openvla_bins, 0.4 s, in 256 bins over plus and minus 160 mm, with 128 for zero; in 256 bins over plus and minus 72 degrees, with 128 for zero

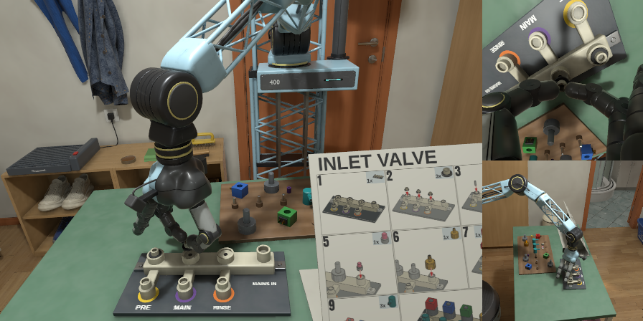R -102 153 602, 4 90 44, -79 -24 56, 6, tips 0 -17 158, 30 109 169, 0 13 160, -30 101 174. Base. Camera 458, -6 -91 -42

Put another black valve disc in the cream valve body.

129 133 130 128 128 128 0 128 128 128 128 128 128 128 128 128 128 128 128 128 128 128
